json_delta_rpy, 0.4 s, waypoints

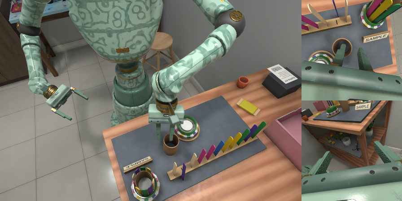R 324 -241 847, 50 80 -33, 83 -55 -6, 110. L 558 129 934, 40 -7 -91, -16 -99 1, 32. Base. Camera 803 70 1495, -59 4 -81, 12 99 -4

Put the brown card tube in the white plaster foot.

{"left": {"position": {"x": -0.4, "y": 0.2, "z": -39.4}, "rotation": {"roll": 0.0, "pitch": 0.0, "yaw": -0.5}}}
